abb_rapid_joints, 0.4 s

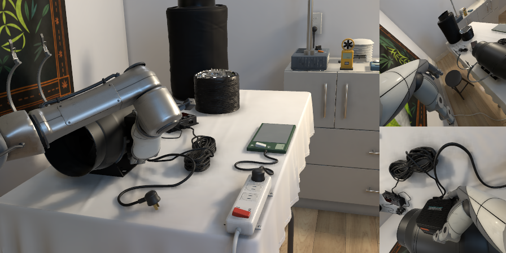R joints 44 19 49 60 37 -94 107, 772 -463 845, 74 68 3, 0 5 -100, 76, tips 11 5 134, 26 97 135, 7 98 135, -10 99 131. L joints 104 39 -78 110 71 -86 95, 636 -43 1139, 0 0 -100, -100 0 0, 104, tips 9 10 133, 25 -112 135, 6 -113 135, -11 -113 131. Torso joints 696. Camera -156 -943 1184, 89 33 -31, 33 -94 -5
T_ROB_R: MoveAbsJ [43.8,19.0,49.5,60.5,37.1,-93.7,107.0], vmax, fine, tool0;
T_ROB_R: g_MoveTo 76.3;
T_ROB_R: Set_thumb [11.1,5.0,133.8];
T_ROB_R: Set_index [26.2,97.0,135.2];
T_ROB_R: Set_middle [7.3,98.1,135.2];
T_ROB_R: Set_ring [-10.5,99.0,130.7];
T_ROB_L: MoveAbsJ [104.0,38.9,-78.3,110.0,70.6,-86.0,94.9], vmax, fine, tool0;
T_ROB_L: g_MoveTo 103.7;
T_ROB_L: Set_thumb [8.8,9.9,133.1];
T_ROB_L: Set_index [24.9,-112.5,134.8];
T_ROB_L: Set_middle [6.5,-112.5,135.3];
T_ROB_L: Set_ring [-11.4,-113.3,131.3];
Set_torso [695.7];

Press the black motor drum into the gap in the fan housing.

T_ROB_R: MoveAbsJ [43.6,19.3,49.9,60.4,37.6,-94.1,106.8], vmax, fine, tool0;
T_ROB_R: g_MoveTo 64.6;
T_ROB_R: Set_thumb [11.1,3.8,133.8];
T_ROB_R: Set_index [27.0,97.2,135.2];
T_ROB_R: Set_middle [7.3,98.2,136.2];
T_ROB_R: Set_ring [-10.5,100.0,130.8];
T_ROB_L: MoveAbsJ [104.0,38.9,-78.3,110.2,70.5,-86.0,95.1], vmax, fine, tool0;
